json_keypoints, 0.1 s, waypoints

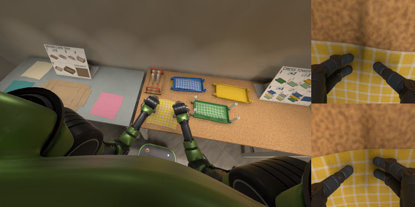R 463 -79 17, -1 0 -100, -100 3 1, 33, tips 0 -25 145, 12 25 147, -12 25 146. L 468 111 17, -1 0 -100, 100 -1 -1, 33, tips 0 26 145, 12 -24 147, -12 -25 147. Base. Camera 94 14 846, 45 10 -89, 22 -97 0
{"right": {"points": [464.2, -78.9, 137.2, 489.3, -79.8, 16.9, 436.2, -78.3, 17.5], "thumb": [0.0, -25.4, 145.1], "index": [11.5, 24.7, 146.5], "middle": [-11.5, 24.7, 146.3]}, "left": {"points": [469.7, 111.0, 137.4, 494.9, 110.8, 17.1, 441.7, 111.3, 17.7], "thumb": [0.0, 25.7, 145.2], "index": [11.5, -24.1, 146.5], "middle": [-11.5, -25.0, 146.9]}, "base": [0.0, 0.0, 0.000]}

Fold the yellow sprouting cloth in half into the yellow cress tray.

{"right": {"points": [462.4, -78.7, 135.9, 488.2, -79.6, 15.9, 436.2, -78.2, 16.0], "thumb": [0.0, -23.7, 145.2], "index": [11.5, 22.2, 146.5], "middle": [-11.5, 22.7, 146.3]}, "left": {"points": [469.8, 111.1, 136.4, 493.9, 111.0, 16.0, 442.3, 111.4, 16.8], "thumb": [0.0, 23.8, 145.2], "index": [11.5, -21.8, 146.6], "middle": [-11.5, -21.9, 146.9]}, "base": [0.0, -0.4, 0.000]}
